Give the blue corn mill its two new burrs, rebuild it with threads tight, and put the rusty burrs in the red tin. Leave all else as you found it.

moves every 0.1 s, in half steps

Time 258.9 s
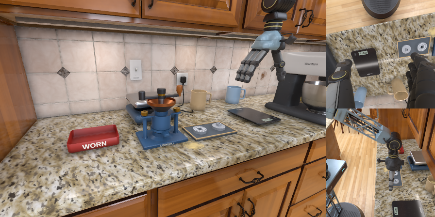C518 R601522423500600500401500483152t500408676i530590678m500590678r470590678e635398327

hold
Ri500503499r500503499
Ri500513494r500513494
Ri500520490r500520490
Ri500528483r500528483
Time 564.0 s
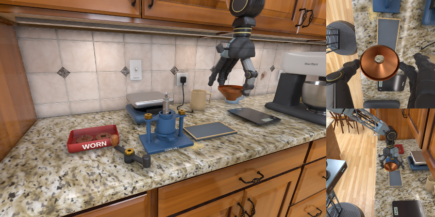C518 R563529407500600503463497593103t500434676i530597676m500559678r470595676e617397324

R409460473
R405462475
R405466473
R406470472
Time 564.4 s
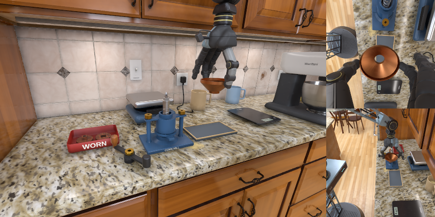C518 R543521401500600503463497593103t500434676i530597676m500559678r470595676e612398323

R405472473
R402474471
R402476471e468514519
R404480471
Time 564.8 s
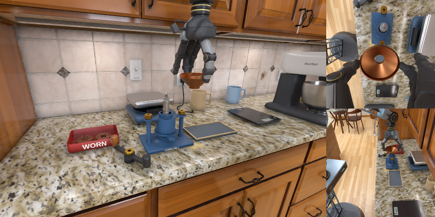C518 R522516395500600503463497593103t500434676i530597676m500559678r470595676e605400325

R405484473
R409488473
R420492476
R439500480
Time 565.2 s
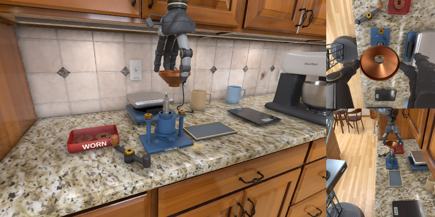C518 R504514390500600503463497593103t500434676i530597676m500559678r470595676e596404329

R456508487
R474508492
R491504497
hold
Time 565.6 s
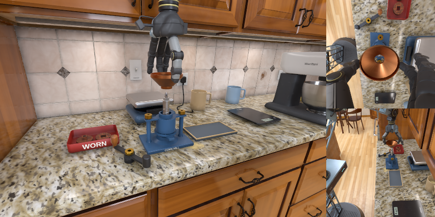C518 R499516388500600503463497593103t500434676i530597676m500559678r470595676e592406330

hold
R500498500498500501500
R500498500
hold
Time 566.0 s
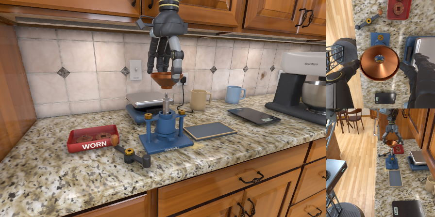C518 R499516388500600502463498593103t500434676i530597676m500559678r470595676e592406331

R500502500
R500508500
R501516502
R499522504
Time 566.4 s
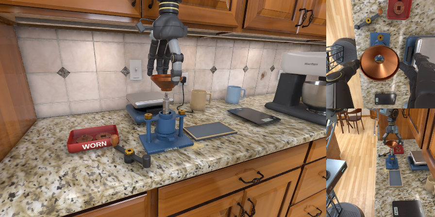C518 R499518389500600502463498593103t500434676i530597676m500559678r470595676e592406331

R499532503
R500546500
R502554499
R502558499
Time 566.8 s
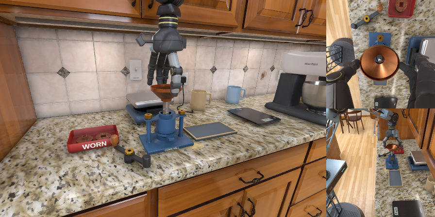C518 R499527389500600502463498593103t500434676i530597676m500559678r470595676e590408334

R500552500
R500542500
R500524500
R502510499
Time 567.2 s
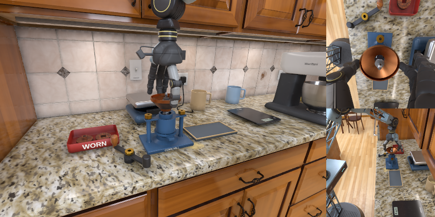C518 R499536389500600502463498593103t500434676i530597676m500559678r470595676e587411337

hold
hold
hold
R498500501503498495500
R496502499504498488500
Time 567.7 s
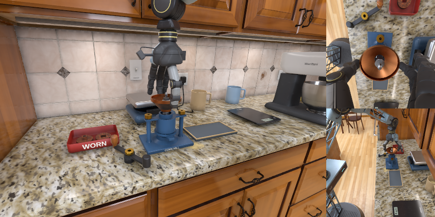C518 R499536389501600503462498593103t500434676i530597676m500559678r470595676e586411337

R491506497508500485500
R492506496508500485500
R497504497
R500504500
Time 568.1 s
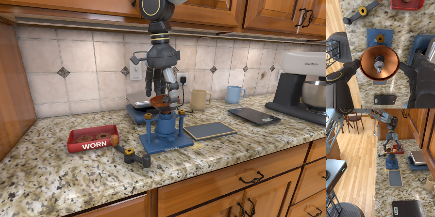C518 R498538388510599507462498592103t500434676i530597676m500559678r470595676e581413336

R500504500
R499504498
R497502499
R498502501
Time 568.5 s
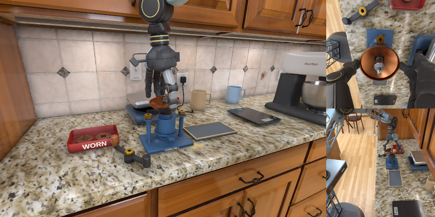C518 R498539388510599507462498592103t500434676i530597676m500559678r470595676e580414336

R500502500499500503500
R504502501496500508500
R509504503496500512500
R510506505496500514500
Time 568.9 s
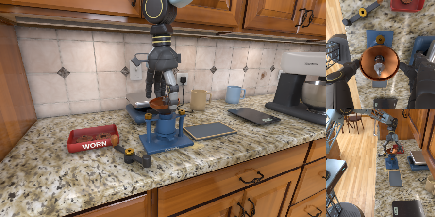C518 R498540389506600505462498592103t500434676i530597676m500559678r470595676e582413337

R507508502496500512500
R505504503496500508500
R505502503497500505500
R502500499
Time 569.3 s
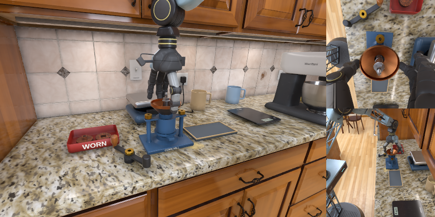C518 R499541389499600502462498592103t500433676i530597676m500559678r470595676e586412338

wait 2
Rt500510500m500485500
Rt500503500m500495500
Rt500499500m500501500
hold
Rt500499500m500501500
hold
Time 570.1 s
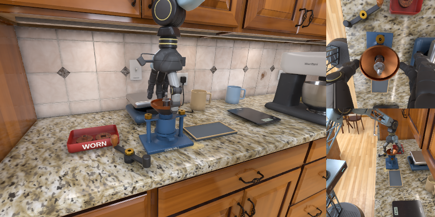C518 R499541389499600502462497593107t500432676i530597676m500561678r470595676e586412338

Rt500497501m500503500
Rt500496501
Rt500497501
Rt500495500i500513492m500505500r500514492
Rt500495499i500517490m500508500r500519489
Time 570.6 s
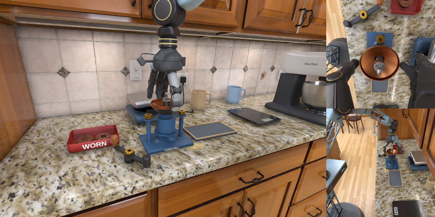C518 R499541389499600502462498592116t500426677i530603673m500566678r470601673e586412338

Ri500516490r500523485
Ri500516489r500517488
R500496500i500512491r500511492
R500492500t500501500i500509493r500506495
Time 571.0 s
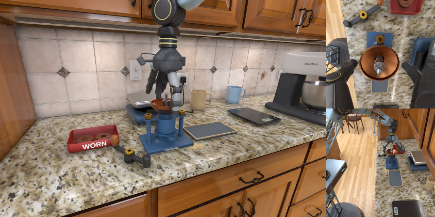C518 R499541389499600502462498593125t500423676i530622659m500571678r470623659e586412338

R500482500i500504496
R502472499t500503500r500501499
R502464499r500505496
R502464499r500505496
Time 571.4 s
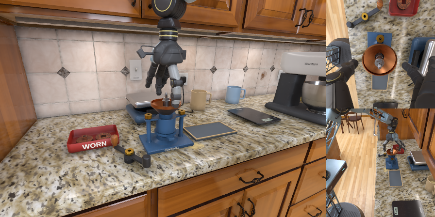C518 R499536389499600502462497592123t500425676i530624657m500571678r470622659e588410336

R500478500
R500492500
hold
hold
R499492498500496500500t500503500m500497500
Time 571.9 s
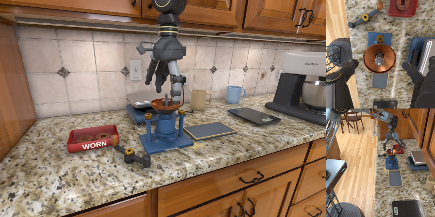C518 R499533389499600502462498592122t500426676i530624657m500571678r470623658e588410335

R494486494500488500500t500506500m500493500
R487484485500480500500t500509500m500490500
R480488477500474500500t500510500m500489500
R473492471500468500500t500508500m500489500
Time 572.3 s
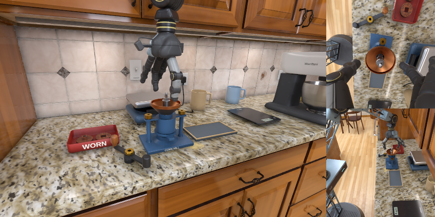C518 R496530386499600502450497587105t500433676i530624657m500562678r470623658e589409335

R473496469500462500500t500506500m500489500
R470502466499456498500t500506500m500489500
R470506466499452498500t500507500m500488500
R468508466500450500500t500508500m500488500
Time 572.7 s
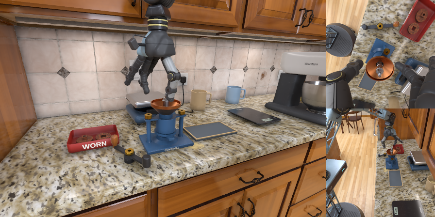C518 R490530379499600502426498567085t500440676i530624657m500549678r470623658e586411336

R470510468501450502500t500509500m500488500
R473512469500450500500t500509500m500488500
R473514471500450500500t500509500m500495500e492516521
R474516473500452500500t500510500m500495500
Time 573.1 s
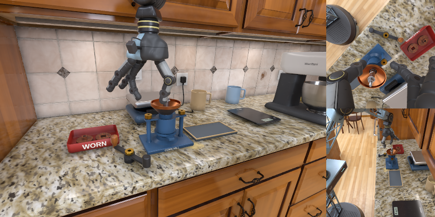C518 R484533372498600501406498535063t500450676i530624657m500536678r470623658e584413339

R477518474498452501500t500511500
R476520472498450501500t500512500
R477524474500450500500t500503499i500499501m500494499r500501499
R477526476500450500500t500501500i500501500m500499500
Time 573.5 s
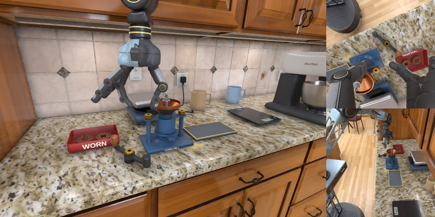C518 R479537367498600500400498499049t500461676i530624657m500533678r470623658e582417343

R479526475500450500500t500502500m500501500
R480530477500450500500t500503500i500500501m500499500
R480534479501452502500t500508499i500495505m500491498r500499501
R483538480501452502500t500502500i500499500m500501500r500502498
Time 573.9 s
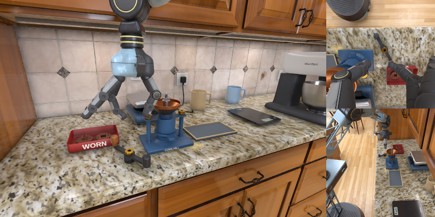C518 R474543362498600499407498463044t500463676i530624658m500530678r470622659e578422348

R486540484500452500500t500501500r500503497
R489542487500454500500i500503497r500503497
R491542491500458500500r500504497
R493540492500464500500
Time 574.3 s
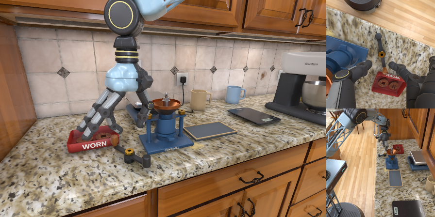C518 R472552359499600499425499434045t500464676i530625657m500533678r470623659e574428353

R496536493500470500500r500502498
R499530496500476500500
R500524500501482502500
R500512500
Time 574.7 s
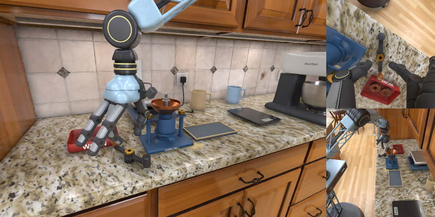C518 R471559358499600499438499421045t500464676i530625657m500533678r470625657e572432356

R502504499
hold
hold
R501510502e497510511
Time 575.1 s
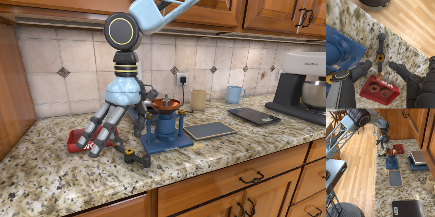C518 R471559358499600499439498421045t500464676i530625657m500533678r470625657e572433356

R498524501e494516513
R498540501
R499548498
R500546500
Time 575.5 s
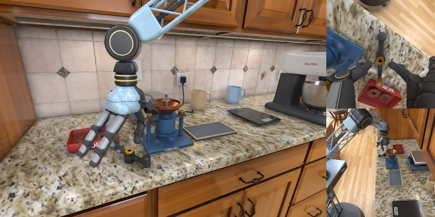C518 R471567358499600499439498421045t500464676i530625657m500533678r470625657e570436359

R501540502
R500528500
R501518497
R502508499
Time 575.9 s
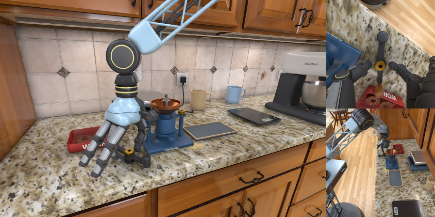C518 R471573358499600499439498421045t500464676i530625657m500533678r470625657e568439360

hold
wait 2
Rt500503500m500497500
Rt500507500m500493500
Rt500510500m500490500
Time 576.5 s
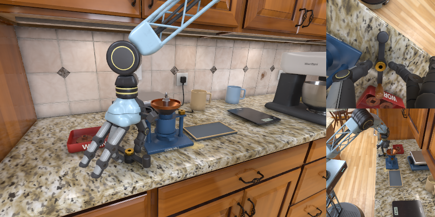C518 R471574358499600499439498421041t500467676i530625657m500531678r470625657e568440360

Rt500504499i500499501m500495499r500499501
Rt500514496i500495505m500480493r500495504
Rt500523491i500493506m500465484r500493506
R500500500t500531486i500493506m500455476r500493506
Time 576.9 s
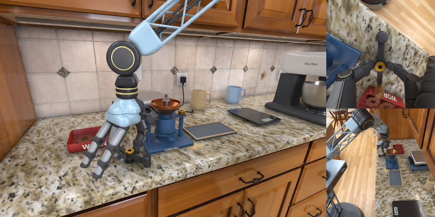C518 R471574358499600499439498421028t500473675i530621660m500524677r470621660e568440360

Ri500492506r500492506
R500496500t500531486i500492506m500455476r500492506
R502488499i500492506r500492506
R502476499i500492505r500492505
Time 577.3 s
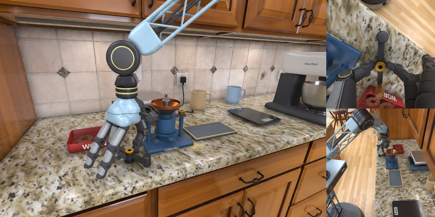C518 R471573358499600499439498421026t500474675i530612667m500524677r470612667e568439360

R500464500i500492505r500492505
R500448500500502500500i500493504r500493504
R503430501499506498500i500493504r500493504
R506416504500510500500
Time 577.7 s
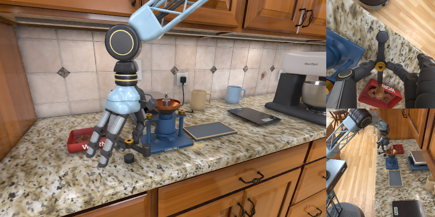C518 R471563359499600499437498422026t500474675i530603673m500524677r470603673e571434357

R509406509498512501500i500495503r500495502
R516402516498514501500
R522402522499518498500i500497501r500497501
R529408530499520498500i500499500r500496501e545462483
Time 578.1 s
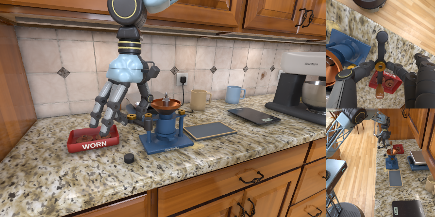C518 R473546361498600499431498428026t500474675i530599675m500524677r470598675e580425352

R537414541499520498500e549464488
R546422550500518500500i500498501r500498501e551466487
R554432554500518500500
R560448560499518498500
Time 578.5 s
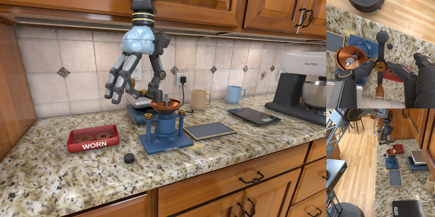C518 R483527371498600499420498439026t500474675i530597676m500524677r470595676e591417349

R563462568499518498500
R562480566499516498500
R555494558500512500500
R542508543500508500500
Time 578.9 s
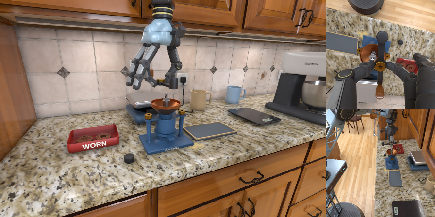C518 R495522384498600499414498449026t500474675i530596676m500524677r470595676e600414349

R527518529499506498500
R513518515
R506510504
hold
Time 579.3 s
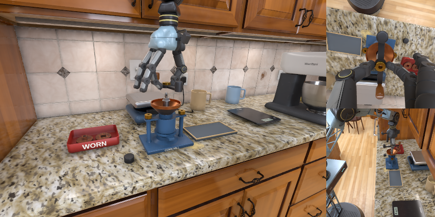C518 R499525389499600498413498451026t500474675i530596676m500524677r470595676e601414351

hold
hold
R500504500502500499500
R502512499503500497500
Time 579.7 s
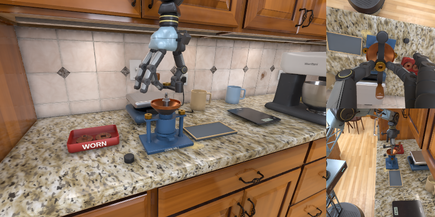C518 R499526389499600499413499451026t500474675i530596676m500524677r470595676e601414350

R501520497503502497500
R499526498503502497500
R500530500
R502530499
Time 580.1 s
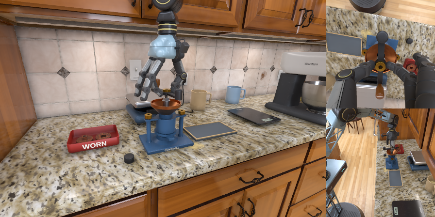C518 R499532388501600501412502452026t500474675i530596676m500524677r470595676e598416351

R502524499
R502518499
R500512500
R500510500
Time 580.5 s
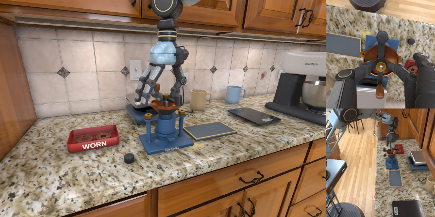C518 R499536388501600501412502452026t500474675i530596676m500524677r470595676e597417352

hold
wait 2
R500500500t500523491m500465484
Rt500508497m500487496
Rt500499500m500500501
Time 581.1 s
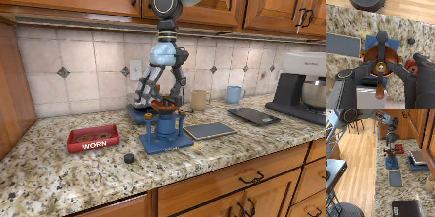C518 R499536388501600501412501452027t500474675i530596676m500524677r470595676e597417353

Rm500501500
hold
Rt500500499
Rt500498500m500502500
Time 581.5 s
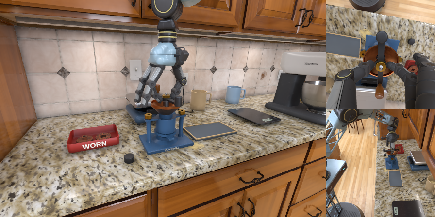C518 R499537388501600501412501452032t500471675i530596676m500526677r470595676e597417353

R502500499t500494500i500510495m500507500r500510495
Rt500492500i500517490m500508500r500517491
Rt500494501i500521487r500517490
Rt500497501i500518487m500502501r500516489
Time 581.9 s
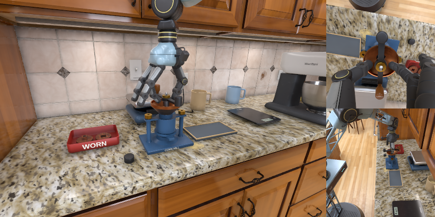C518 R500537388501600501412501452045t500465675i530611668m500533677r470609669e597417353

Ri500513490r500514489
Rr500511492
R500496500i500504496r500507495
R500490500i500502498r500503497
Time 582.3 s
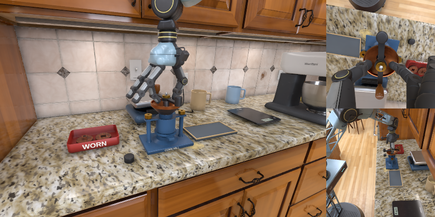C518 R499536388501600501412501452046t500464676i530623658m500533678r470624658e597417353

R500480500
R500472500r500501499
R502460499r500503497
R502450499r500503497
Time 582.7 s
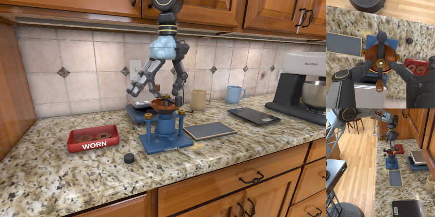C518 R499531388501600501412501452046t500464676i530624657m500533678r470621660e598415351

R500448500r500504496
R500458500r500503497
R500476500r500503497
hold
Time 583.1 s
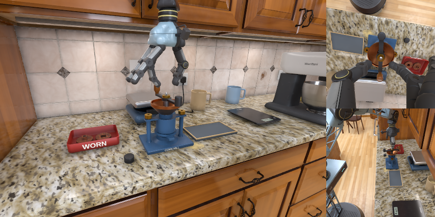C518 R499522388501600501412501452046t500464676i530624657m500533678r470620661e600413348

hold
Rr500503497
R499498498t500502500m500498500r500506495
R493490492500496500500m500496499e501502504
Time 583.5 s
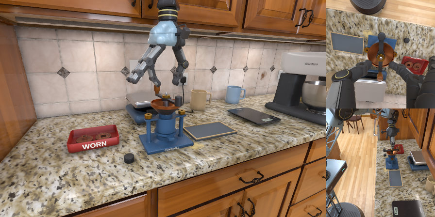C518 R499522388501600501412501452046t500464676i530624657m500533678r470618662e600413348

R484484484500494500500t500507498i500496504m500488497r500503497
R468490468500490500500t500501500i500501500m500498500r500503497
R455502452500484500500m500503500
R441522437500476500500
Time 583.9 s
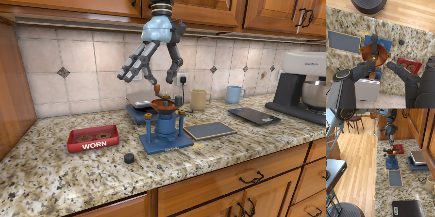C518 R493520382501600501416501445038t500467675i530624658m500528677r470623658e597414348

R435538431500472500500m500503501
R436556433500468500500
R439568438500466500500
R448580446499464503500
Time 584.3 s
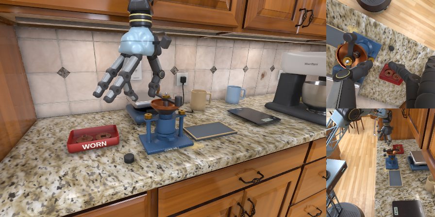C518 R480531368501600501431502428042t500466676i530623658m500531678r470624657e586420350

R455590454499464503500
R467598463499466503500
R474602473501468502500e458554533
R484594482501474502500
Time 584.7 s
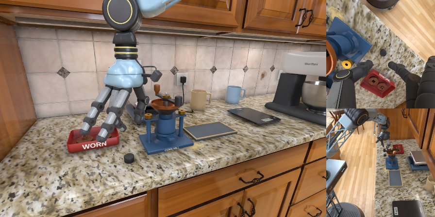C518 R472551360501600501451501413042t500466676i530623658m500531678r470624657e575431356

R490584489499478503500
R496566493498484501500
R499548498500490500500
R500526500501496502500
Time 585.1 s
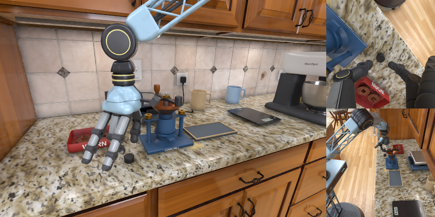C518 R470566358501600500462500407041t500466676i530623658m500531678r470624657e570439360

hold
hold
hold
R501512502
